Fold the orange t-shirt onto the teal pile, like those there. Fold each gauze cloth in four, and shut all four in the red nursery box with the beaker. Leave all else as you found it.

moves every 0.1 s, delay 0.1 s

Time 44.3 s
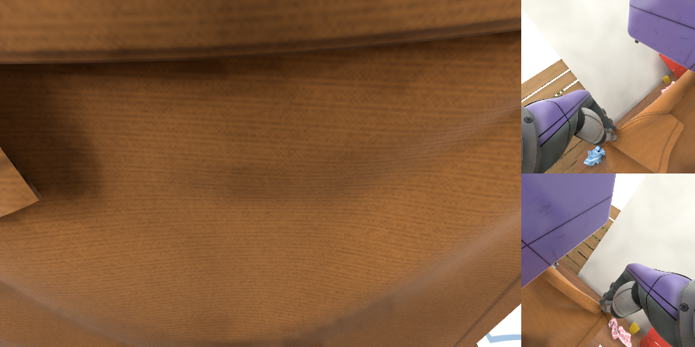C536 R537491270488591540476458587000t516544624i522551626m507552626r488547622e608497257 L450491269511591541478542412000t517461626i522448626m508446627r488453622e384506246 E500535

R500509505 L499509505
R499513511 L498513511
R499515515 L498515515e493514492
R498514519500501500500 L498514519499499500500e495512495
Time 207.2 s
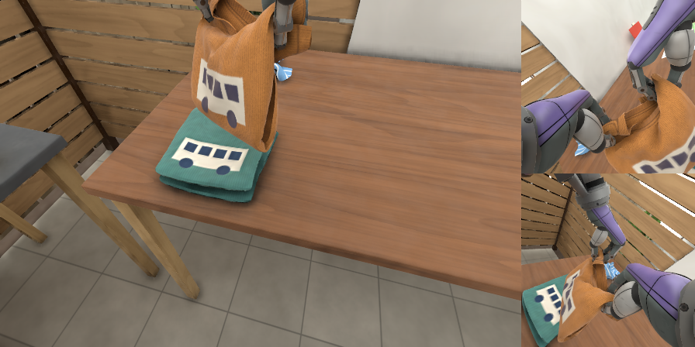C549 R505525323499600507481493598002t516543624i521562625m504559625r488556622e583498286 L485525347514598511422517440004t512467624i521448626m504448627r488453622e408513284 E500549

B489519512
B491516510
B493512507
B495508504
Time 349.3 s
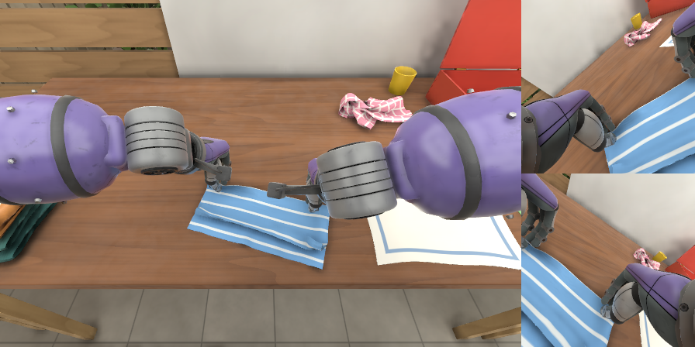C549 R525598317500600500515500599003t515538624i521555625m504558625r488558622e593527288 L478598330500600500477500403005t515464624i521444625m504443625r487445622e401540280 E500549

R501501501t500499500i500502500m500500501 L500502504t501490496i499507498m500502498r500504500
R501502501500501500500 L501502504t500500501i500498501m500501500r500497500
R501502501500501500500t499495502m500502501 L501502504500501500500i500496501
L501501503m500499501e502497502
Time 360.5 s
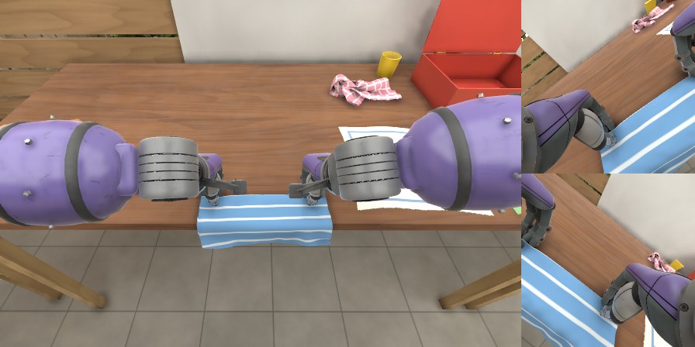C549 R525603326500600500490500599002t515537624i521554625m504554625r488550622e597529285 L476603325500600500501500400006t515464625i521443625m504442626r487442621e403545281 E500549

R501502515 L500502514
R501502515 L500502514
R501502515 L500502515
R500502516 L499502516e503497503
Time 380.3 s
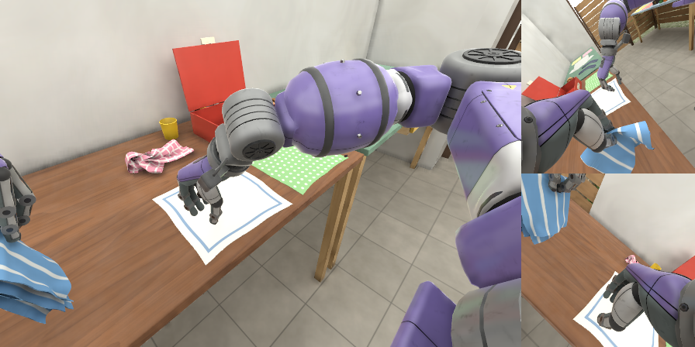C536 R473581332500600500417500555029t515525624i521569625m504569625r487570622e568525329 L422556298500600501432500426001t515466624i520451625m505450625r487453622e398524211 E454535

L499492499
hold
hold
hold
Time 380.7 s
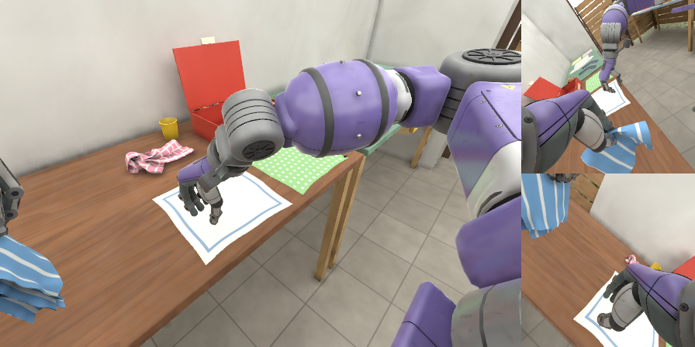C536 R473581332500600500417500555029t515525624i521569625m504569625r487570622e568525330 L422554298500600500432500426001t515466624i520451625m505450625r487453622e399523211 E454535

hold
E502501
E518505
E547512
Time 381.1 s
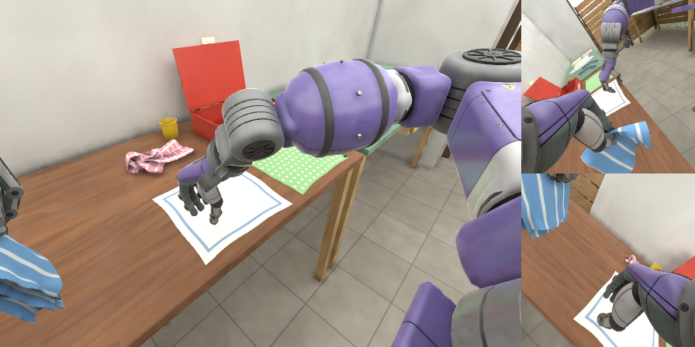C536 R473581332500600500417500555029t515525624i521569625m504569625r487570622e568525330 L422554298500600500432500426001t515466624i520451625m505450625r487453622e399523211 E454536

E582521
E609528
E620531
E611528
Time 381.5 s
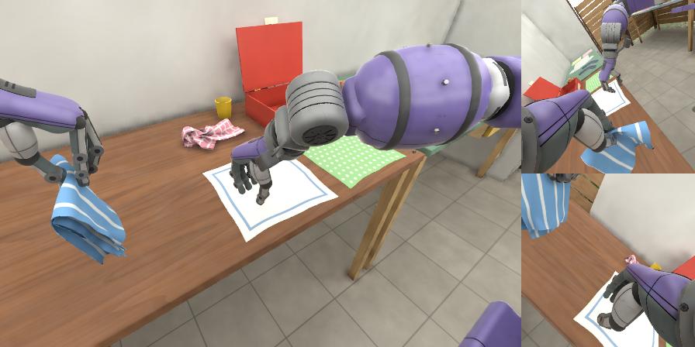C540 R502580336500600500434500575029t515525624i521569625m504569625r487570622e593523308 L443552317500600500415500447001t515466624i520451625m505450625r487453622e398521239 E470540

E585522
E551513
hold
hold
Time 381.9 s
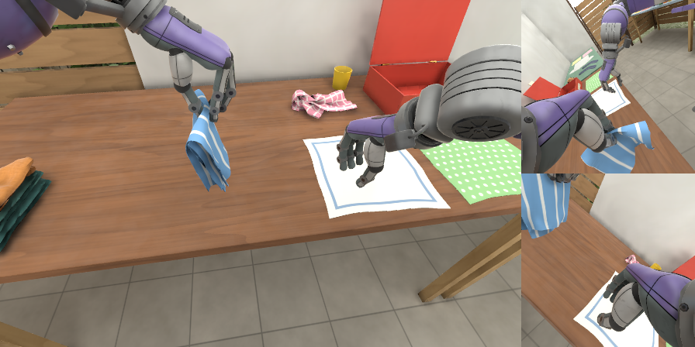C545 R541578329500600500467500594029t515525624i521569625m504569625r487570622e616521270 L480550333500600500402500482001t515466624i520451625m505450625r487453622e409519278 E491545

hold
hold
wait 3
B501498500
B501496500
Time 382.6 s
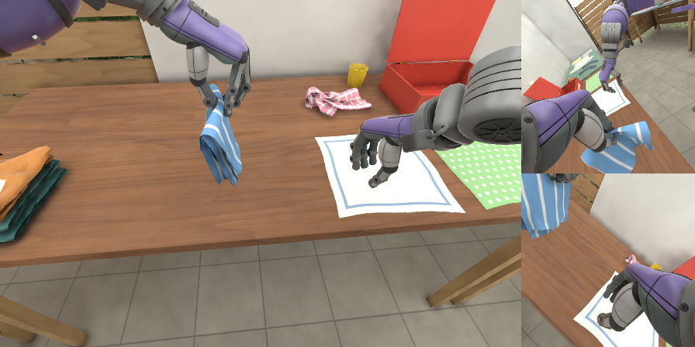C546 R546577326500600500472500596029t515525624i521569625m504569625r487570622e618521264 L485550334500600500401500487001t515466624i520451625m505450625r487453622e412519282 E494546

B502493500
R501500500 B502490500
B503488500
B503486500
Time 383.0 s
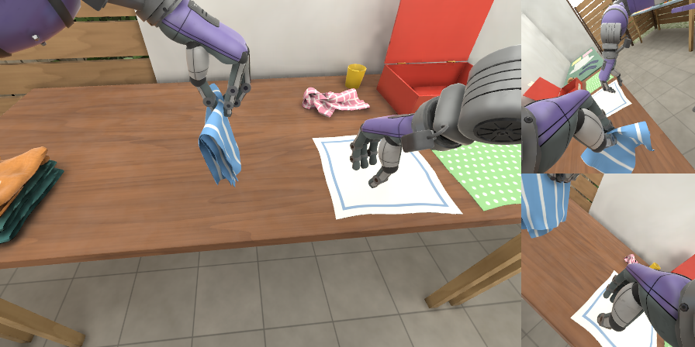C546 R547577326500600500472500596029t515525624i521569625m504569625r487570622e618521264 L485550334500600500401500487001t515466624i520451625m505450625r487453622e412519282 E494546

B504483501
B505480501
B506478500
B506476500
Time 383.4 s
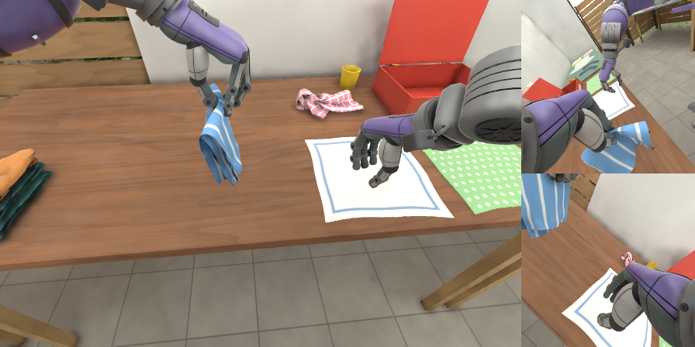C546 R547577327500600500472500596029t515525624i521569625m504569625r487570622e619521264 L485550334500600500401500487001t515466624i520451625m505450625r487453622e413519283 E494546

B506474500
B507472501
B508471501
B508468501
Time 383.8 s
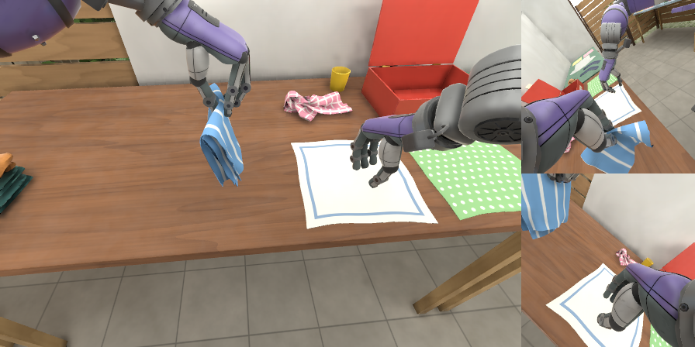C546 R547577327500600500472500596029t515525624i521569625m504569625r487570622e618521264 L485550334500600500401500487001t515466624i520451625m505450625r487453622e412519283 E494546

B508467500
B508465500
B509463500
B509463501
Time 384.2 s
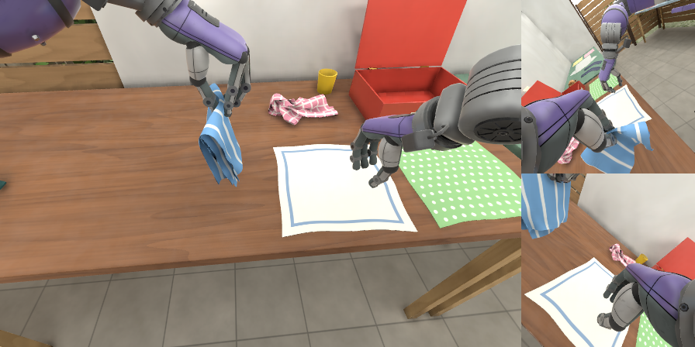C546 R547577327500600500472500596029t515525624i521569625m504569625r487570622e618521264 L485550334500600500401500487001t515466624i520451625m505450625r487453622e412519283 E494546

B510462501
B510461501
B510460501
B510458501
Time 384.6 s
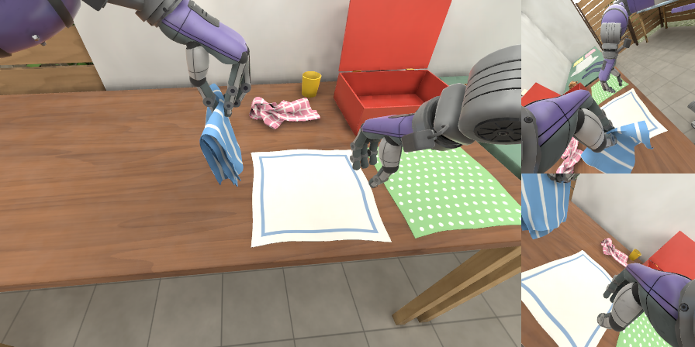C546 R547577326500600500472500596029t515525624i521569625m504569625r487570622e620521264 L485550334500600500401500487001t515466624i520451625m505450625r487453622e414519283 E494546

B510458500
B511458500
B511458501
B511458501
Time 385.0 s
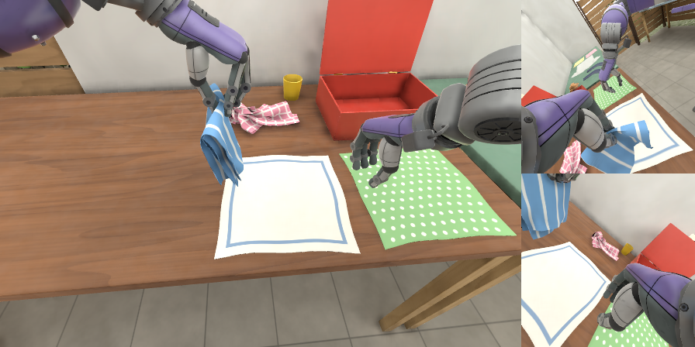C546 R547577326500600500472500596029t515525624i521569625m504569625r487570622e620521264 L485550334500600500401500487001t515466624i520451625m505450625r487453622e414519283 E494546

B510458501
B510458500
B510459501
B510460501
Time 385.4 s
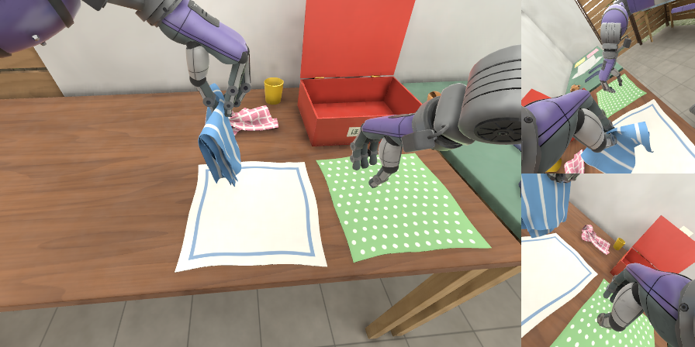C546 R547577326500600500472500596029t515525624i521569625m504569625r487570622e618521264 L485550334500600500401500487001t515466624i520451625m505450625r487453622e412519282 E494546

B510460501
B510461500
B509462500
B509464501
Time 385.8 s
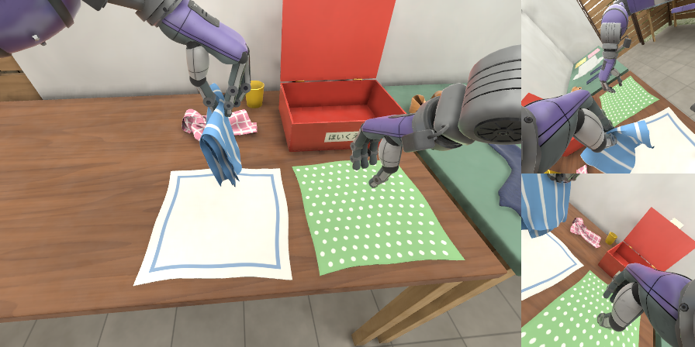C546 R547577326500600500472500596029t515525624i521569625m504569625r487570622e618521264 L485550334500600500401500487001t515466624i520451625m505450625r487453622e412519282 E494546

B509466501
B509467501
B508468500
B507470500
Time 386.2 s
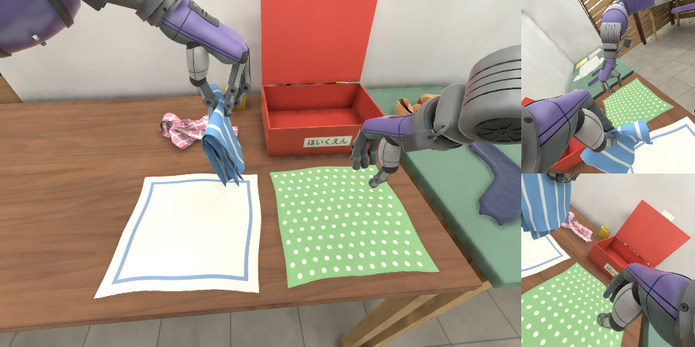C546 R547577326500600500472500596029t515525624i521569625m504569625r487570622e618521263 L485550334500600500401500487001t515466624i520451625m505450625r487453622e412519282 E494546

B507471500
B506474501
B506476501
B505479500
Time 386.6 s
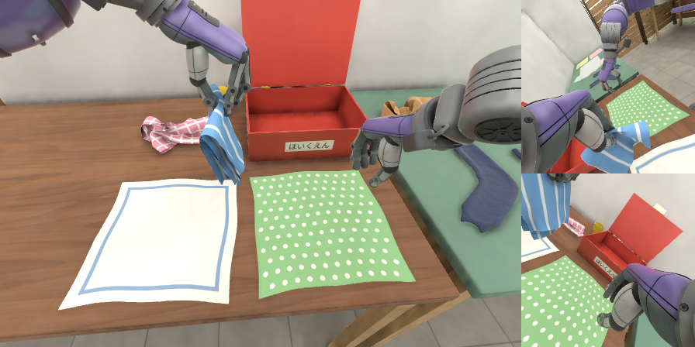C546 R547577326500600500472500596029t515525624i521569625m504569625r487570622e618521264 L485550334500600500401500487001t515466624i520451625m505450625r487453622e412519282 E494546

B505480500
B504482500
B504485500
B503488500
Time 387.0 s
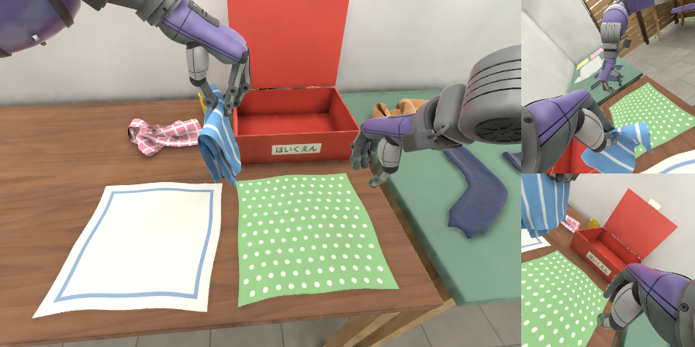C546 R547577326500600500472500596029t515525624i521569625m504569625r487570622e618521263 L485550334500600500401500487001t515466624i520451625m505450625r487453622e412519282 E494546

B503491500
B502493500
B501495500
hold
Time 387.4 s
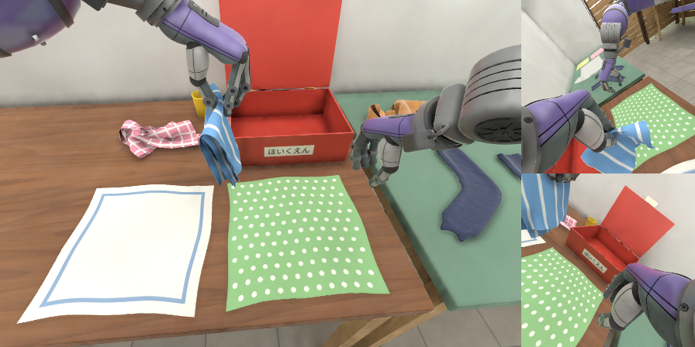C546 R546577326500600500472500596029t515525624i521569625m504569625r487570622e618521264 L485550334500600500401500487001t515466624i520451625m505450625r487453622e412519282 E494546

B508500500
B523501500
B539500500
B550500500
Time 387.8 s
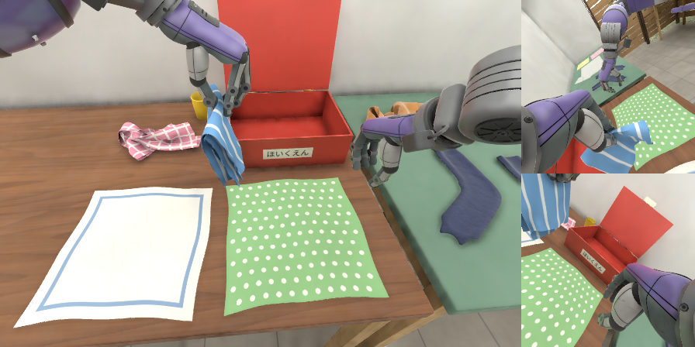C546 R546577327500600500472500596029t515525624i521569625m504569625r487570622e618521266 L485549334500600500401500487001t515466624i520451625m505450625r487453622e411519285 E494546

R500502503500500500500 B551500500
B541500500
B525500500
hold
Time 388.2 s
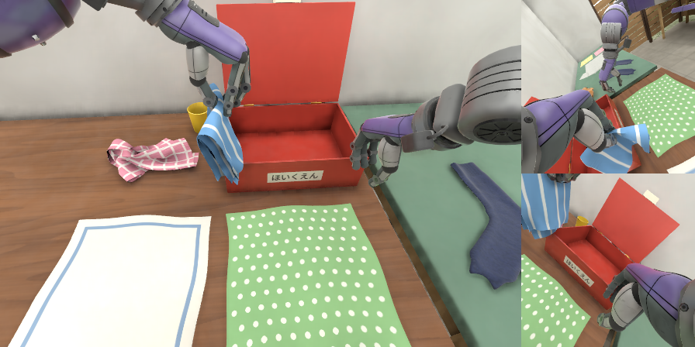C546 R546578326500600500472500596029t515525624i521569625m504569625r487570622e618521265 L485550334500600499401500487001t515466624i520451625m505450625r487453622e412519283 E494546

R501498496
hold
hold
hold
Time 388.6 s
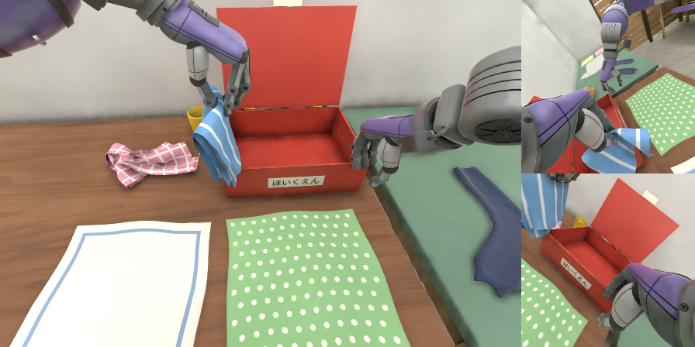C546 R546577327500600500472500596029t515525624i521569625m504569625r487570622e618521264 L485550334500600500401500487001t515466624i520451625m505450625r487453622e412519283 E494546

hold
hold
hold
hold
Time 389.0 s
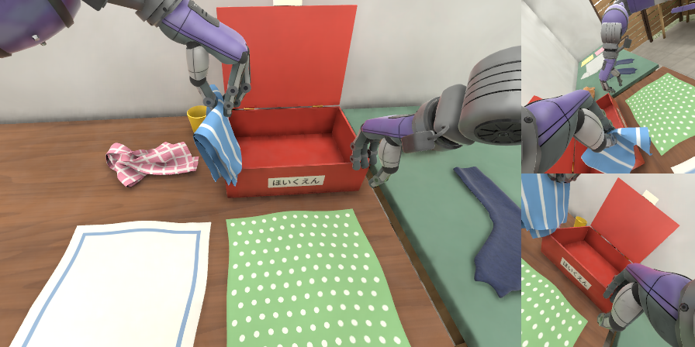C546 R547577326500600500472500596029t515525624i521569625m504569625r487570622e618521263 L485550334500600500401500487001t515466624i520451625m505450625r487453622e412519282 E494546

hold
hold
hold
hold
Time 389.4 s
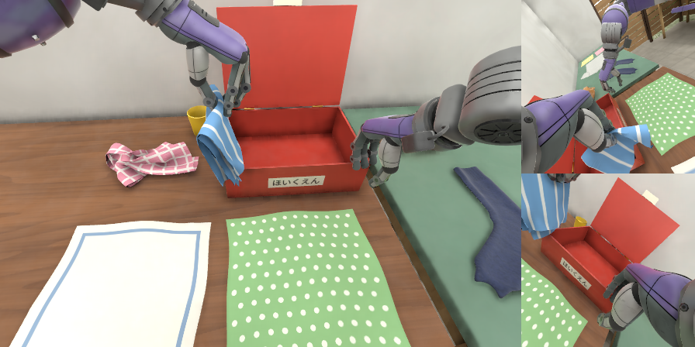C546 R547577326500600500472500596029t515525624i521569625m504569625r487570622e618521263 L485550334500600500401500487001t515466624i520451625m505450625r487453622e412519282 E494546

hold
hold
hold
hold
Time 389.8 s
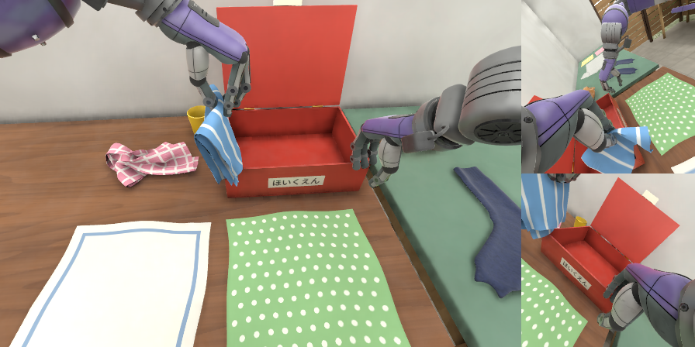C546 R547577326500600500472500596029t515525624i521569625m504569625r487570622e618521263 L485550334500600500401500487001t515466624i520451625m505450625r487453622e412519282 E494546

hold
hold
hold
hold
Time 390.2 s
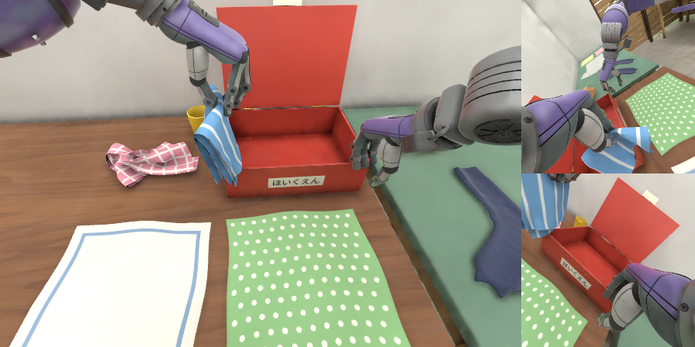C546 R547577326500600500472500596029t515525624i521569625m504569625r487570622e618521263 L485550334500600500401500487001t515466624i520451625m505450625r487453622e412519282 E494546

hold
hold
hold
hold
